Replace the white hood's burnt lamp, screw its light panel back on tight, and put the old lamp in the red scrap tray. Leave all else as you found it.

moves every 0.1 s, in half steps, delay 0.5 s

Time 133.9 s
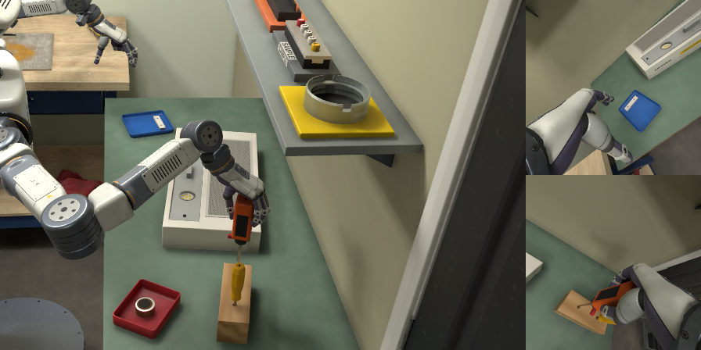C535 R511733534501599486600499498035t520522624i521573625m503572626r488570621l472568609e429706484 L403740730501600500400501491096t515513623i524394624m506394626r490460566l479461560e299711732

hold
hold
hold
hold
hold
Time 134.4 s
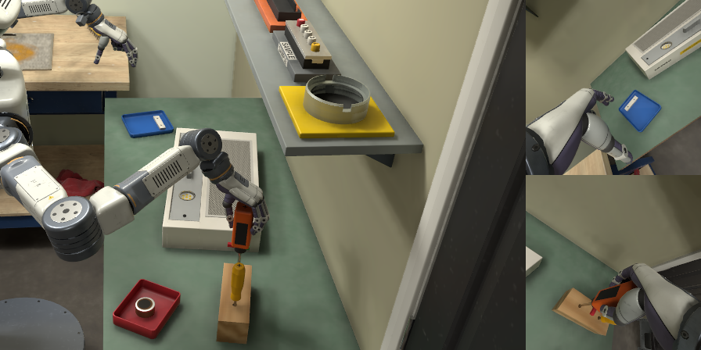C535 R511739534502599483600498499035t520522624i521573625m503572626r488570621l472568609e429708484 L403740730501600500400500491096t515513623i524394624m506394626r490460566l479461560e299711732

R500510500
R500524500
R500540500499500502500t496535488i500481496m501491497r500493498
R499546502
R499546502e495504496
R497540500e494502495
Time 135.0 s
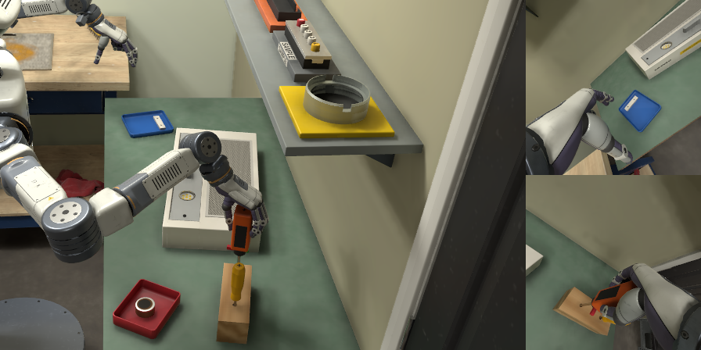C535 R511740534502599483600498499035t520522624i521573625m503572626r488570621l472568609e429708483 L403740730501600500400500491096t515513623i524394624m506394626r490460566l479461560e299711732

R500528500t497533488i499483495
R500522500t497525493i500487497m501494498r500495499
R500512500t499509498i500496499m500498499r500498500
Rt500499500i501501500m500501500r500501500l500501500
Rt500497500i500503500m500503500r500503500l500504500
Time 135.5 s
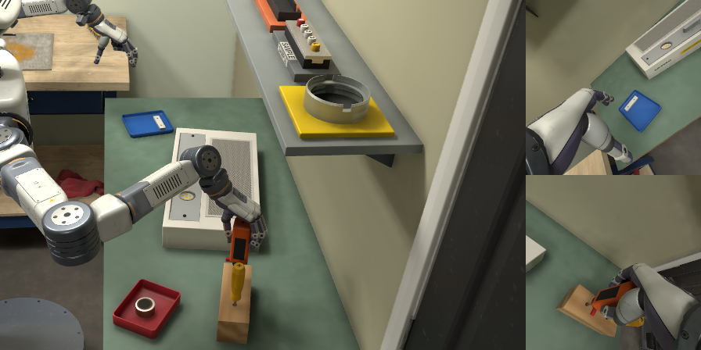C535 R511751534501598482600499499036t519522625i521573626m504572626r488570621l472568609e429710483 L403740730501600500400500491096t515513623i524394624m506394626r490460566l479461560e299711732

Rt500496500i500505500m500505500r500505500l500506500
Rt498484499i500516499m500516499r500517500l500519500
Rt497484500m500515500l500518500
Rt497489500i500509500m500510500r500512500l501512499
Rt498497500
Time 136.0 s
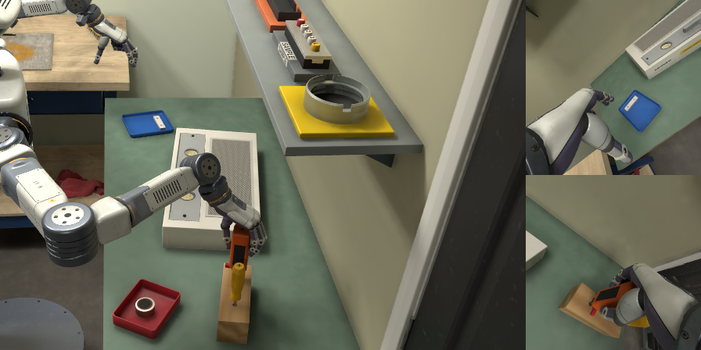C535 R511755534501598482600499499039t519519625i521574626m504573626r487571621l472569609e428710483 L403740730501600500400501491096t515513623i524394624m506394626r490460566l479461560e299711732

Rl500502499
Rt499501500
hold
Rl500501500
hold
